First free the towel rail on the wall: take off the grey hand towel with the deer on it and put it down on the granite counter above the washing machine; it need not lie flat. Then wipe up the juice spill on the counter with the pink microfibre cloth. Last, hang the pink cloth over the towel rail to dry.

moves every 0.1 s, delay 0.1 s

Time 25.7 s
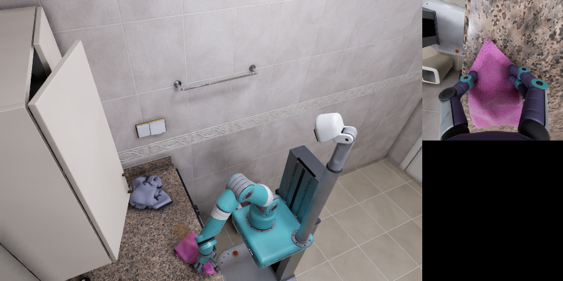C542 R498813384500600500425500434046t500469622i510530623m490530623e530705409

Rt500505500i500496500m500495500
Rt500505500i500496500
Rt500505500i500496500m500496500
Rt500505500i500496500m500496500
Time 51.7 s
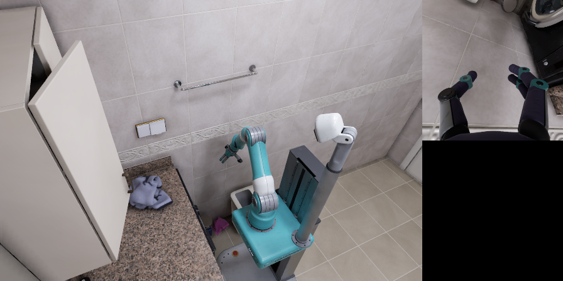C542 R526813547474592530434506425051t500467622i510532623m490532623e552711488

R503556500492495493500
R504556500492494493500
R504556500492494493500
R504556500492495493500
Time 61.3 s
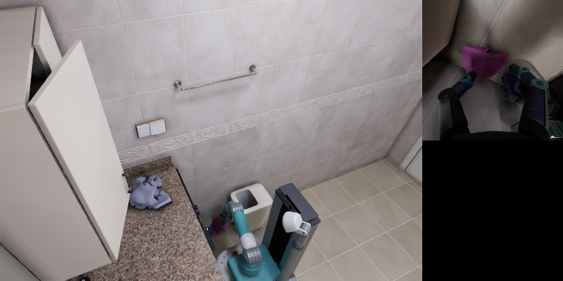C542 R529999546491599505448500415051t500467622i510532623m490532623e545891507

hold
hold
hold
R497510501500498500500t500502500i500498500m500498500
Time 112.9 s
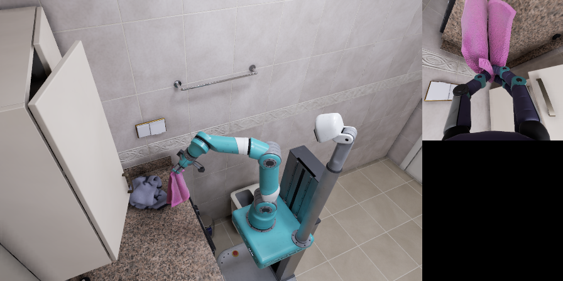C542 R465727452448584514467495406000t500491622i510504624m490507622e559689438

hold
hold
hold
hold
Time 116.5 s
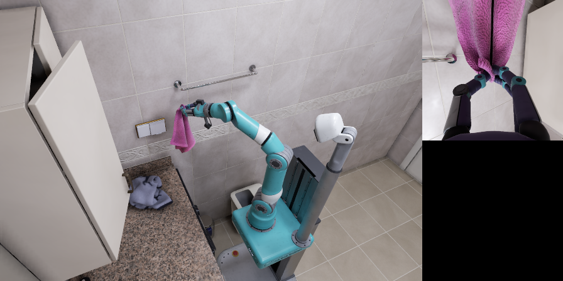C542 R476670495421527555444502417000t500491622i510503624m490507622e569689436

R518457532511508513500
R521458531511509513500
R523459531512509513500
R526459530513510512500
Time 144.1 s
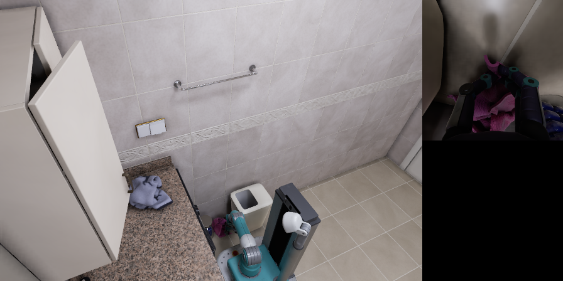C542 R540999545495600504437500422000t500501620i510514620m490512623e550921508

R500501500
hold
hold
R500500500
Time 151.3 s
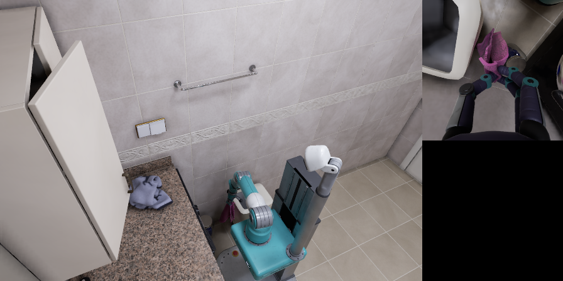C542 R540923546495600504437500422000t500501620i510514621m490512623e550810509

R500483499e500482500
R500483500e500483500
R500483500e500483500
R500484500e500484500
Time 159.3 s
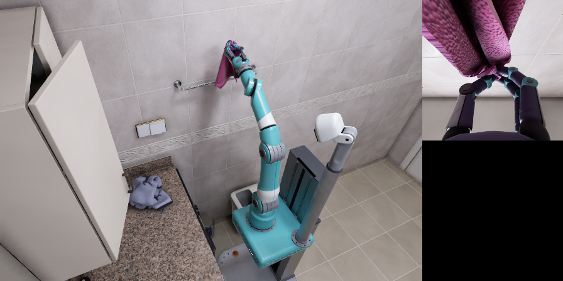C542 R524618539467454582407500462000t500502620i510513620m490511624e561690449

R489478524512500505500
R487500531507499503500
R486513531
R488517529500500500500
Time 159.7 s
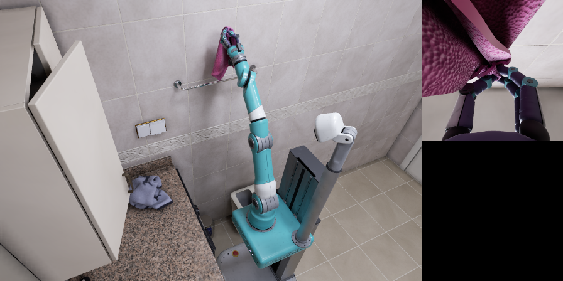C542 R519614549468443576408500461000t500502620i510513620m490511624e554696467

R489518525498500499500
R490519522498500499500
R492520521497500499500
R492520519497500499500
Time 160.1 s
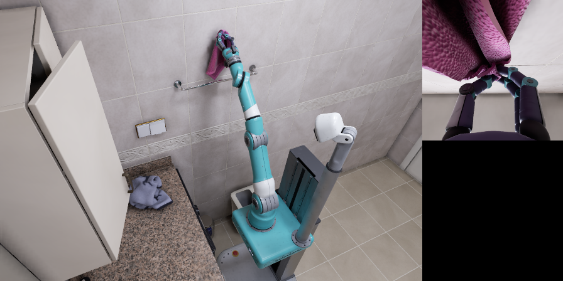C542 R515622559468446578408500462000t500502620i510513620m490511624e551699472

R492518518496500499500
R493515515497500499500
R496509509498500499500
hold
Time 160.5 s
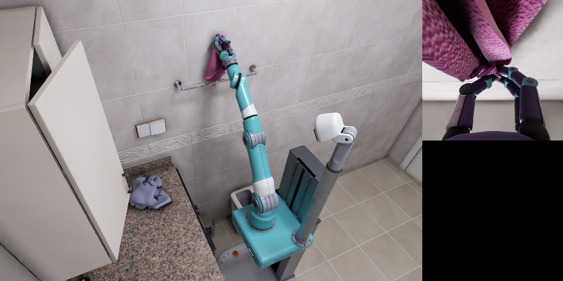C542 R513628565467450580408500462000t500502620i510513620m490511624e550701475

hold
hold
hold
hold
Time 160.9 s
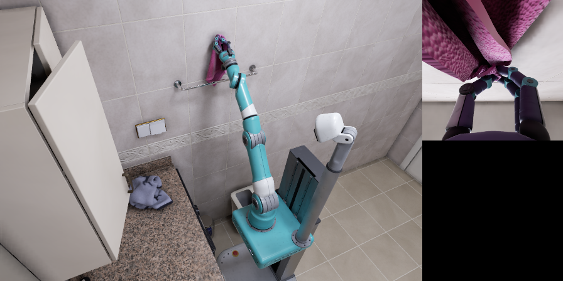C542 R513628565467451580408500462000t500502620i510513620m490511624e550702476

hold
hold
hold
R500504500497500499500
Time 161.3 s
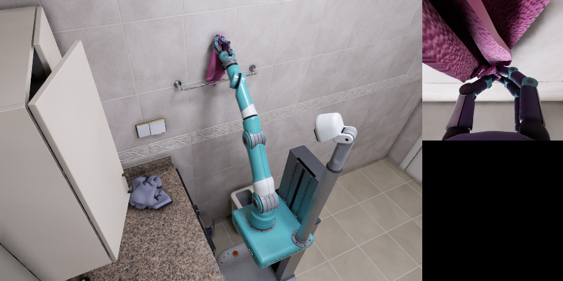C542 R513628565467451580408500462000t500502620i510513620m490511624e550702475

R501510500494500498500
R501515499491500496500
R501519499488500495500
R500522499487500495500
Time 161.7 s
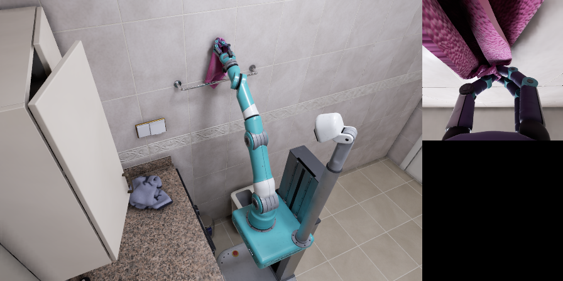C542 R513634565465462585408500462000t500502620i510513620m490511624e552698470

R500524499487500495500
R500524499487500495500
R500524500487500494500
R500523500488500495500
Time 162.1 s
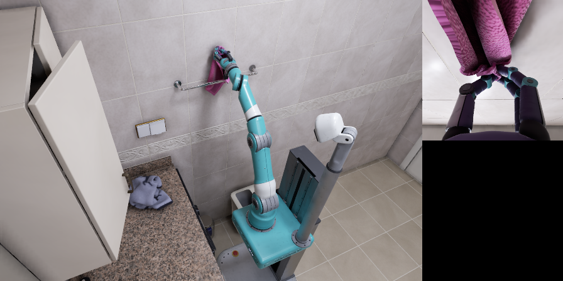C542 R513644565462480591408500462000t500502620i510513620m490511624e554696466

R500523500489500495500
R500519499491500496500
R500515500493500497500
R500508500496500499500
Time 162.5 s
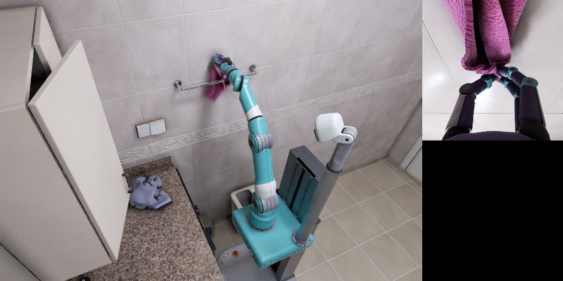C542 R513652565462494592408500461000t500502620i510513620m490511624e555695464

hold
hold
R500500500
hold
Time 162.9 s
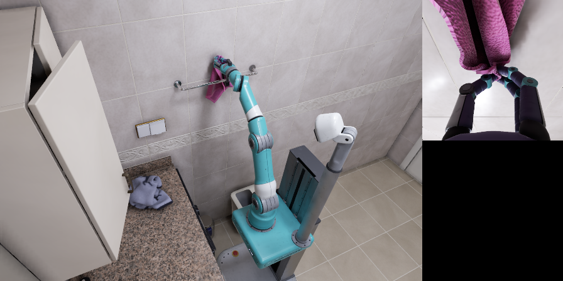C542 R513653565462496592408500461000t500502620i510513620m490511624e555695464

hold
hold
hold
hold
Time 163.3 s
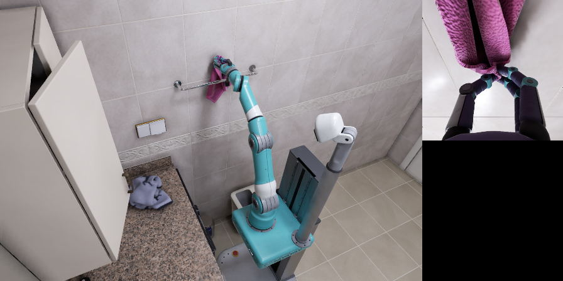C542 R513653565462496592408500461000t500502620i510513620m490511624e555695463

hold
R504500491499500499500
R509501480498500499500
R513501471497500499500
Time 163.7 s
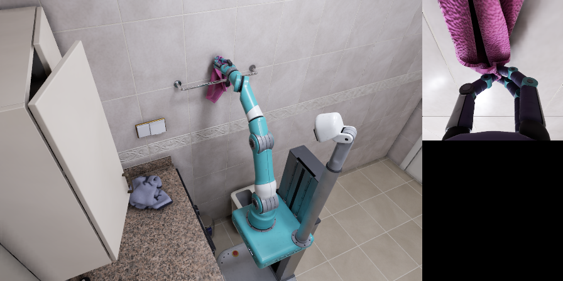C542 R514654561461497592408500461000t500502620i510513620m490511624e557693459

R514502468496500499500
R513506469495501498500
R513511469494501497500
R512515470494500497500
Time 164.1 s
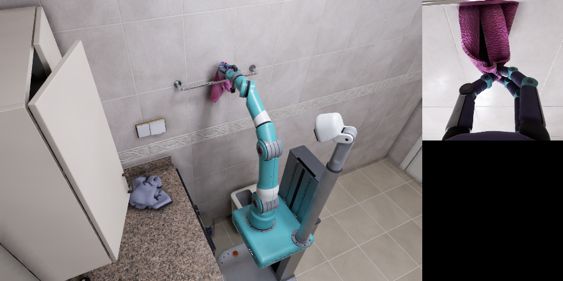C542 R519655550462502593407500462000t500502620i510513620m490511624e561690448

R512519472493500497500
R511523476493500497500
R509525479492500497500
R507528483492500497500
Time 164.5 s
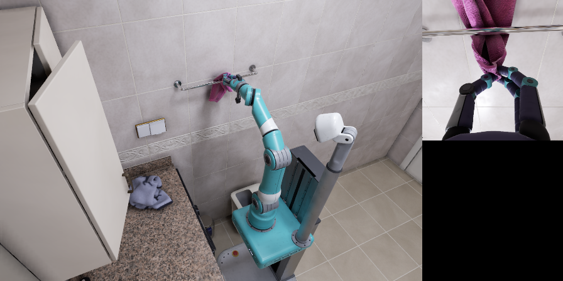C542 R524665538462513592408500462000t500502620i510514621m490511624e568689433

R505530488492500497500
R503532492492500497500
R502531495492500497500
R501530499492500497500
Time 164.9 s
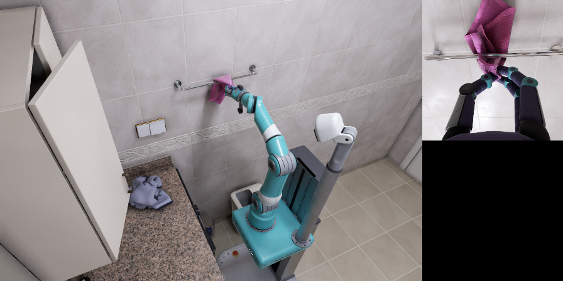C542 R526678534463524590408500462000t500502620i510514621m490511624e570690427

R499528502493500497500
R498527505493500497500
R497525506493500497500
R497522506494500498500
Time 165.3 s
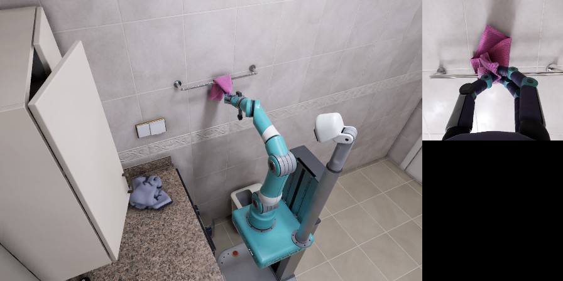C542 R525689536464534587408500462000t500502620i510514621m490511624e569690428

R498518505496500498500
R499511503497500499500
R499505501
hold
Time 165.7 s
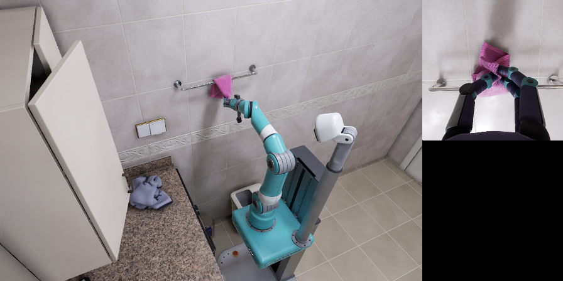C542 R525695537465539585408500462000t500502620i510514621m490511624e569690430

R500500500
hold
hold
hold
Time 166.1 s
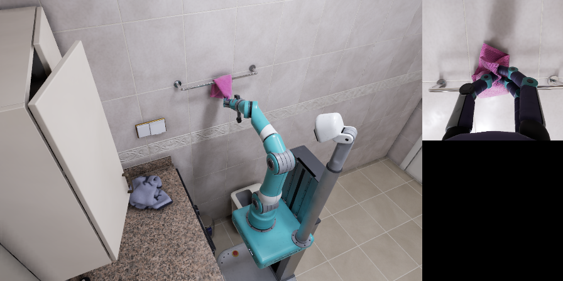C542 R525695537465539585408500462000t500502620i510514621m490511624e569690430

hold
hold
hold
hold
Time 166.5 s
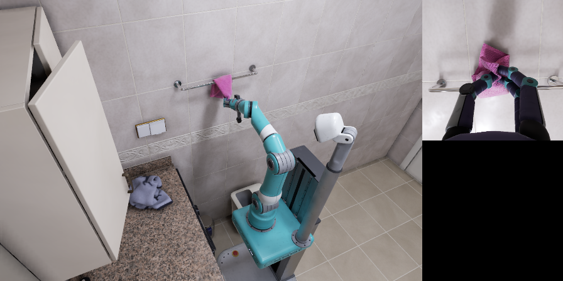C542 R525695537465539585408500462000t500502620i510514621m490511624e569690430

hold
R498506504499500499500
R496512509497500499500t500523483i500486494m500474487
R494515513497500499500t500518488i500490497m500478490
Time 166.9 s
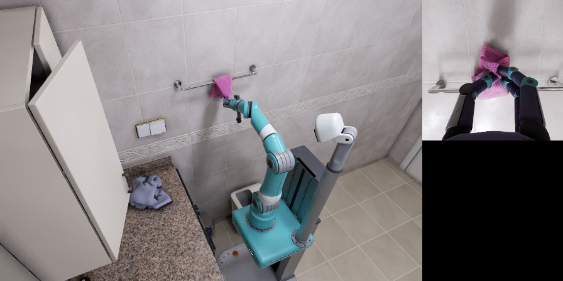C542 R524696538465540585408500462000t500502620i510514621m490511624e569689430

R494515514497500499500t500515490i500493497m500481491
R495514513497500498500t500513492i500494498m500482493
R495513513497500498500t500512493i500496498m500484493
R494512513t500511494i500496499m500485494
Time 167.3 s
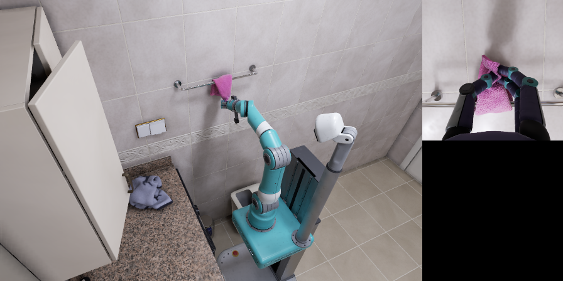C542 R522703544466545583408500462000t500502620i510515621m490511624e566689437

R494511512498500500500t500510495i500497499
R495509512498500500500t500509495i500497499m500486494
R495509512498500499500i500497499m500486495
R495508512t500509495
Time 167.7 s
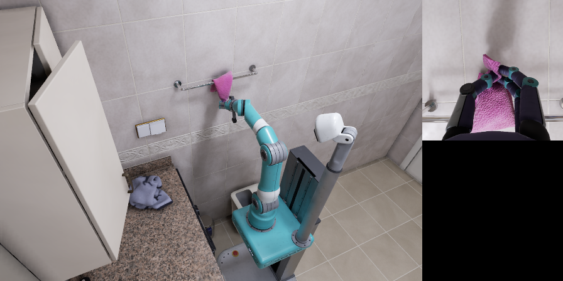C542 R520707549466547581408500462000t500502620i510516622m490511624e564689443

R495507511i500497499
R497504507t500508496
R499502503499500500500
hold
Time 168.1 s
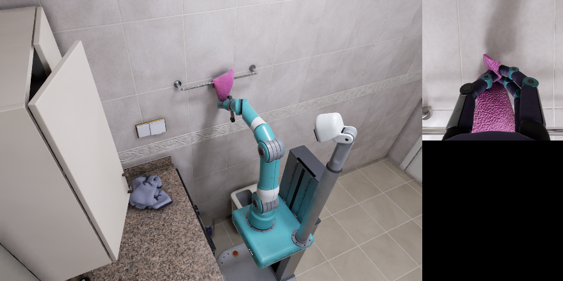C542 R518709552466548581408500462000t500502620i510516622m490511624e562690446

hold
hold
hold
hold
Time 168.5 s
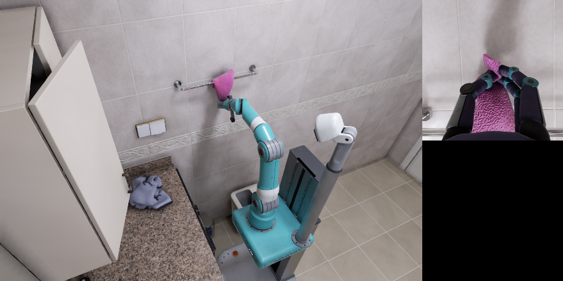C542 R518709552466548581408500462000t500502620i510516622m490511624e562690446

hold
hold
hold
hold
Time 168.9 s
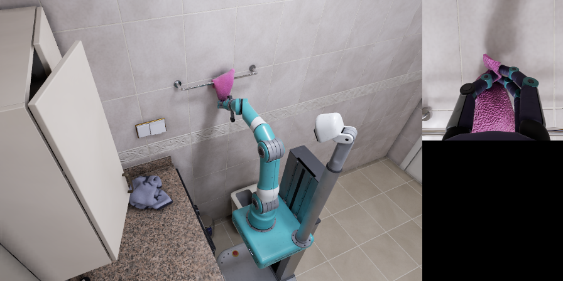C542 R518709552466548581408500462000t500502620i510516622m490511624e562690446

hold
hold
hold
R503494492502500500500
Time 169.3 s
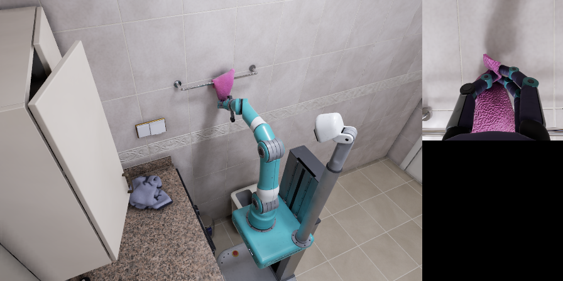C542 R518709552466548581408500462000t500502620i510516622m490511624e562690446

R507487482503500501500t500512493i500494498m500483493
R511480473504500502500t500513492i500493497
R513477471504501502500m500482492
R513475471504501503500
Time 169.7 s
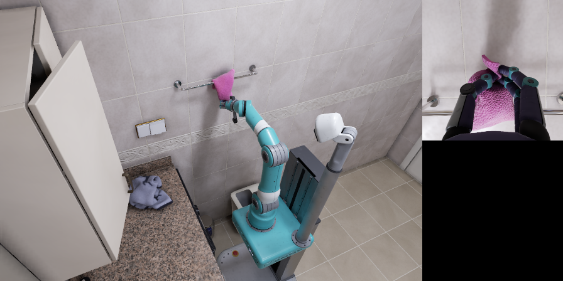C542 R522702543465543583408500462000t500502620i510515622m490511624e566689436

R512473472505501505500i500493498
R511468475505502508500
R510463477505502511500
R508460481506503514500
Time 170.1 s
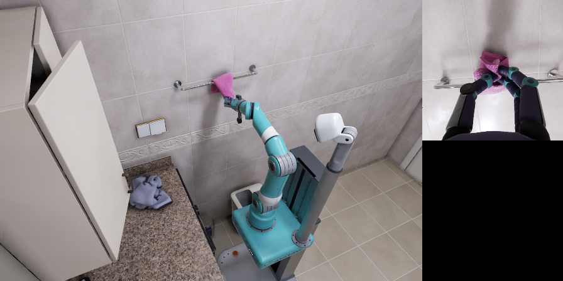C542 R526691534464535587407494464000t500502620i510515622m490511624e570690427

R506458485506503517500
R505456488506503518500
R504457490505503519500
R503459492505503519500
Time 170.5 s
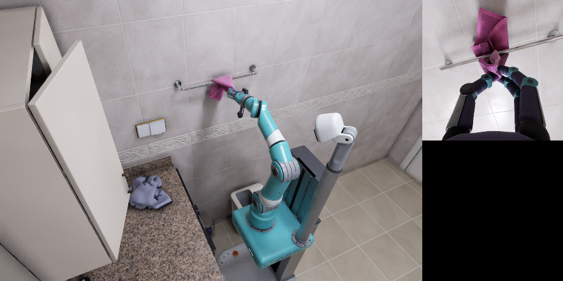C542 R529673528461519590409475466000t500502620i510515622m490512625e572691421

R502461495504502520500
R500465500503500520500
R499468503503499520500
R498470505503499520500
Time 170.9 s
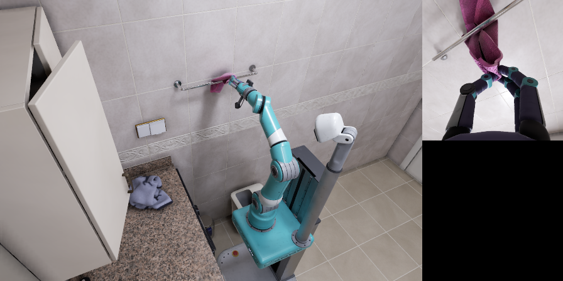C542 R529657526460504592419452466000t500502620i510515622m490512625e572691422

R498470505502499520500
R498470504502499520500
R498471505503499519500
R497471505503498520500
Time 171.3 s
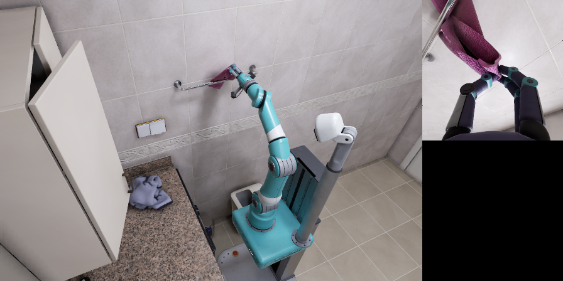C542 R529643528460488591438431463000t500502620i510515622m490512625e569690428

R497471505502498520500t500513492
R497471506502497520500
R497471507503497520500
R497473508504496519500
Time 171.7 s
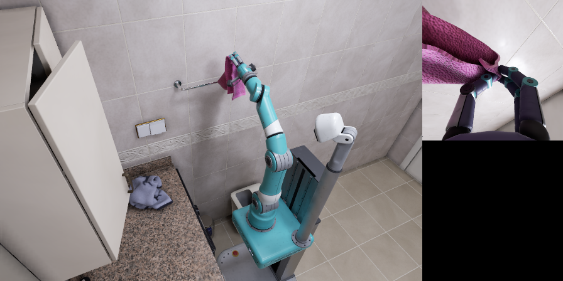C542 R528631531462474589461417460000t500502620i510515622m490512625e567689435

R496474509504495519500
R495476511504494519500
R494477512505493518500
R494478512505493518500
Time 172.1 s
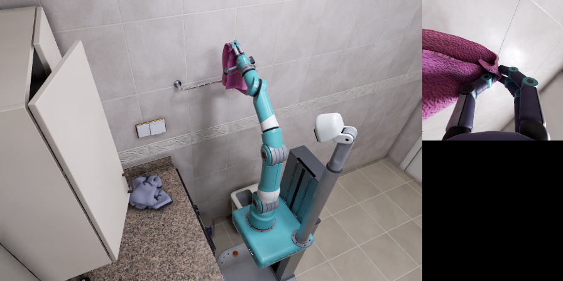C542 R526621535463460584487413453000t500502620i510515622m490512625e563689444

R495477511505493518500
R495478511505493517500
R495480510504493516500
R496484508503495512500
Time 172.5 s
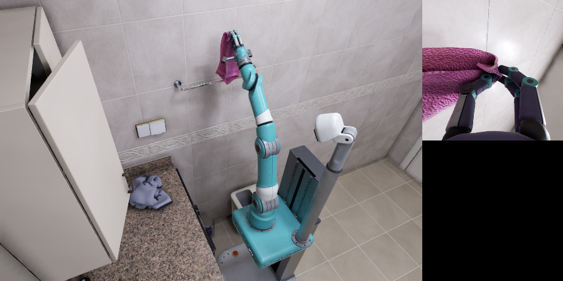C542 R524612539467447578513416448000t500502620i510515622m490512625e559692455

R497489505503497509500
R499494503502498505500
R499497501
hold
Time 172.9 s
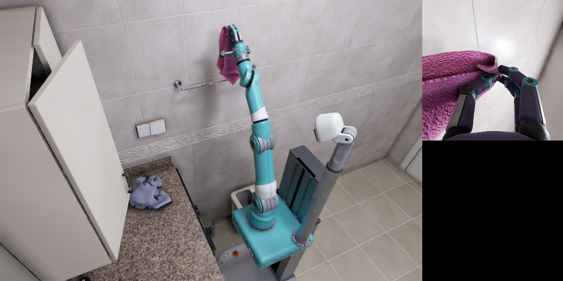C542 R523608541469442575522418447000t500502620i510515622m490512625e556694462

hold
hold
hold
hold
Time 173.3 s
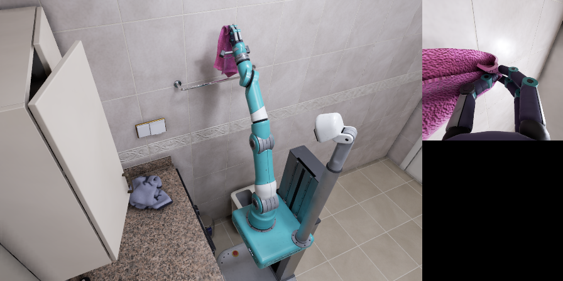C542 R523608541469442575522418447000t500502620i510515622m490512625e556694462

hold
hold
hold
hold
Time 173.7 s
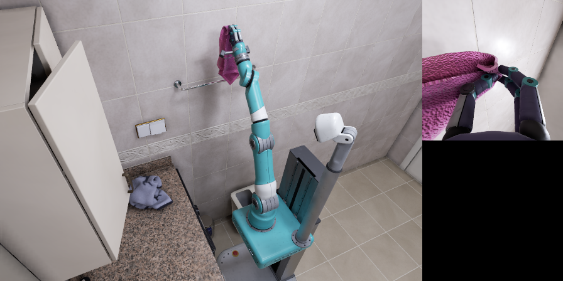C542 R523608541469442575522418447000t500502620i510515622m490512625e556694462

hold
hold
hold
hold
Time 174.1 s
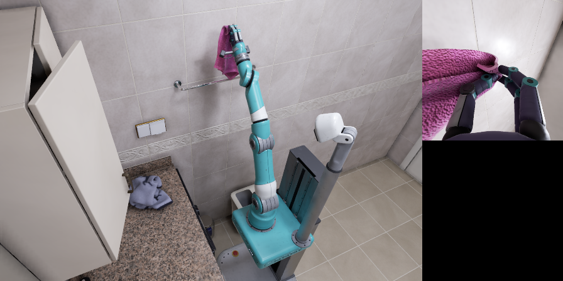C542 R523608541469442575522418447000t500502620i510515622m490512625e556694462

hold
hold
R497504508500500501500
R494509516
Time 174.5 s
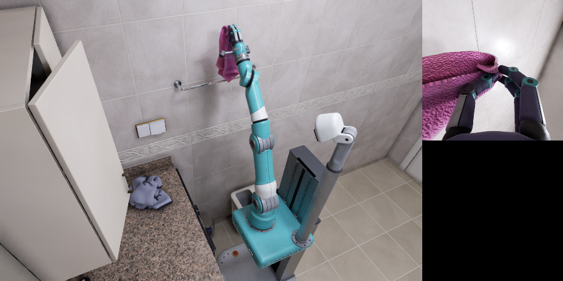C542 R523609542469442575522418447000t500502620i510515622m490512625e555694463

R491513522
R490514522
R491515521499500499500
R491515520
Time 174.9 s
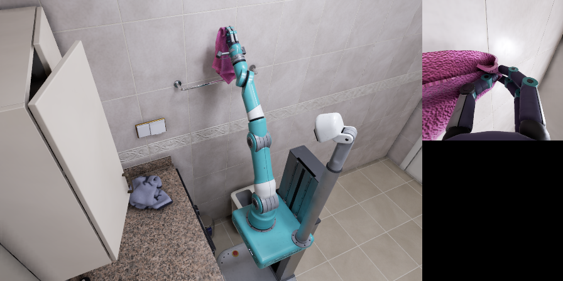C542 R519614549469442576522418447000t500502620i510515622m490512625e554696467

R492516519498500499500
R492517519497500499500
R492517518496500499500
R492518517496500499500
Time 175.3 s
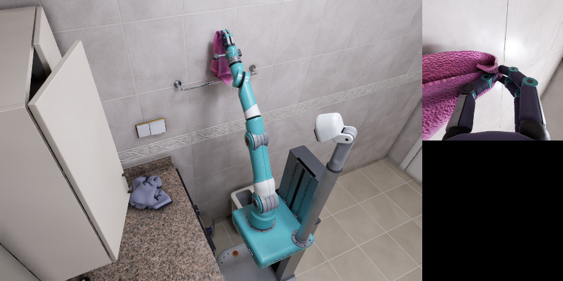C542 R516621558468446578521416450000t500502620i510515622m490512625e551699472

R494519514495500498500
R496519511493500497500
R498520506489500496500
R499523502486500495500
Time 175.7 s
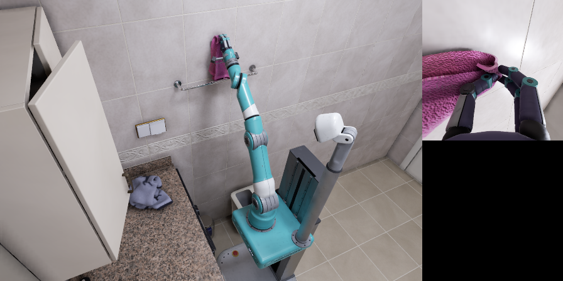C542 R514628563466453582518412457000t500502620i510515622m490512625e551699472

R500525498485500494500
R501525498486499494500
R500525499486499494500
R500526500487500495500
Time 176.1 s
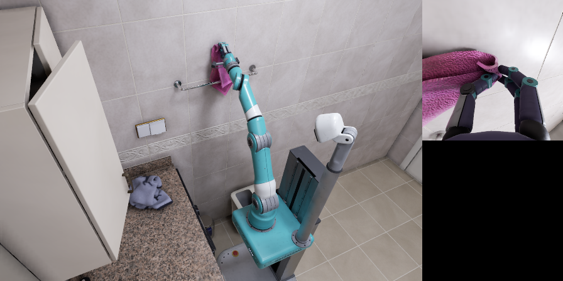C542 R514639563463473589511404475000t500502620i510515622m490512625e554696466

R500526500488500495500
R500525500488500495500
R500522500490500496500
R500517500492500497500
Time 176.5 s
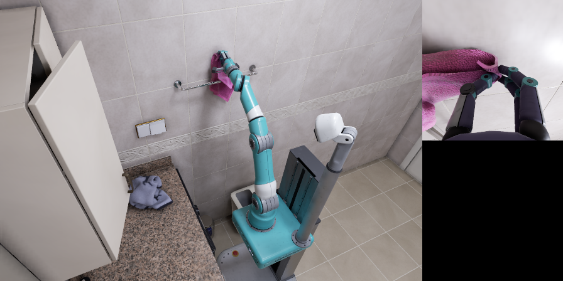C542 R513651563462492592503400493000t500502620i510515622m490512625e555694462

R500509499
hold
R500501500
hold
